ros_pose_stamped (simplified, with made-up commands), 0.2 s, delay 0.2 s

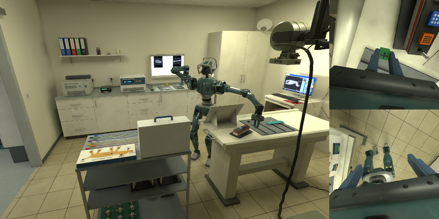R 319 -149 429, 0 0 -100, 0 -100 0, 110. L 326 730 96, -1 1 -100, -39 -92 0, 23. Base. Camera 2185 1033 876, -73 -60 -34, -63 77 -1
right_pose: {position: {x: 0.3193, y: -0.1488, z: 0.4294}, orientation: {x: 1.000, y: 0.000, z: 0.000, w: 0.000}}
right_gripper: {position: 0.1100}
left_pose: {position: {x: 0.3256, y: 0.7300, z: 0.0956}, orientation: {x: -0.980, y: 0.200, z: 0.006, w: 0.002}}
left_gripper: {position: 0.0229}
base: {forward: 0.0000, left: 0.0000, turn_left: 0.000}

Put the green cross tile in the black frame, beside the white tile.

right_pose: {position: {x: 0.3193, y: -0.1489, z: 0.4293}, orientation: {x: 1.000, y: 0.000, z: 0.000, w: 0.000}}
left_pose: {position: {x: 0.4094, y: 0.6624, z: 0.1084}, orientation: {x: -0.987, y: 0.163, z: 0.007, w: 0.001}}
left_gripper: {position: 0.0150}
